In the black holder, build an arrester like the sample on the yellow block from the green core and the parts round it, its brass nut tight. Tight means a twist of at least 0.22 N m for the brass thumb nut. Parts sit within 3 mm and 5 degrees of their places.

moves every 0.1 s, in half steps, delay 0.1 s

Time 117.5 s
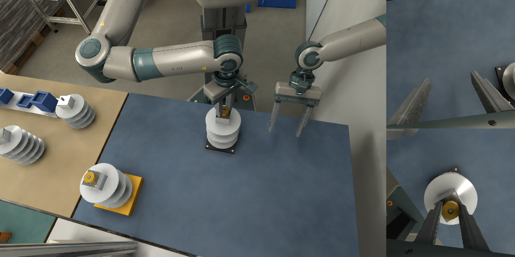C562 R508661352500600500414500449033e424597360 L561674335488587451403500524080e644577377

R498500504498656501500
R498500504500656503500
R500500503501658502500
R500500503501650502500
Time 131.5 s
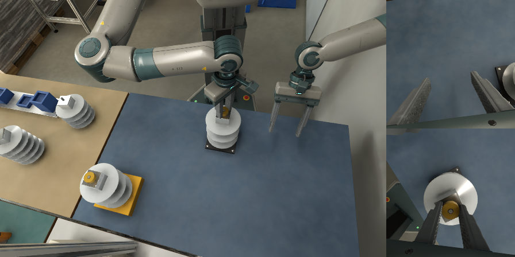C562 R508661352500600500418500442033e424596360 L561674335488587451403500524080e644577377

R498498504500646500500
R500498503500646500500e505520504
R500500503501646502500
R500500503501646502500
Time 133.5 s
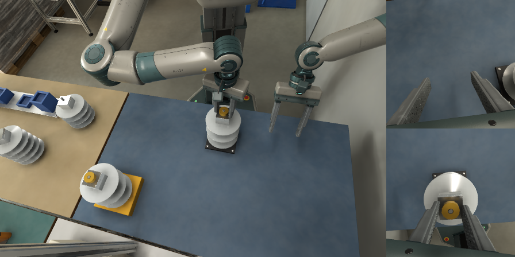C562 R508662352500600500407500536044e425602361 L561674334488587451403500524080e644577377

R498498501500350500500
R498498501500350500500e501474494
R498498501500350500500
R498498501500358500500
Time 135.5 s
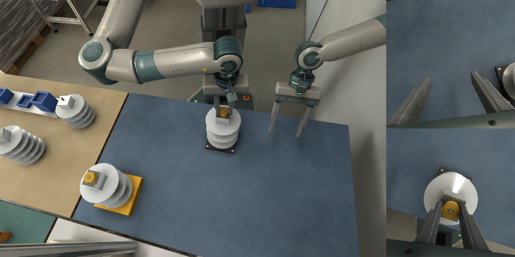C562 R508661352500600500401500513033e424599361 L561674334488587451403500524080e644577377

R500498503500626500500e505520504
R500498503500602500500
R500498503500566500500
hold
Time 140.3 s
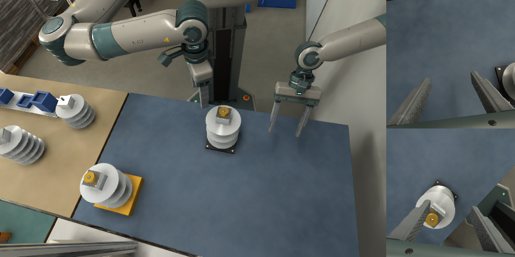C562 R489641357500600500470500595080e406585367 L561674335488587451403500524080e644577376

hold
hold
hold
hold
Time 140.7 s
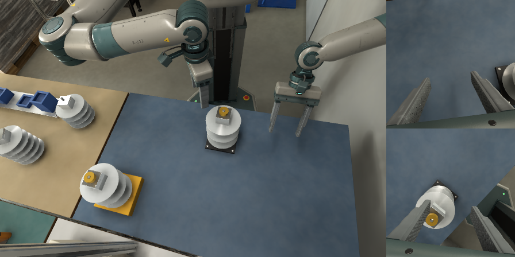C562 R489641357500600500470500595080e406585367 L561674335488587451403500524080e644577376

done
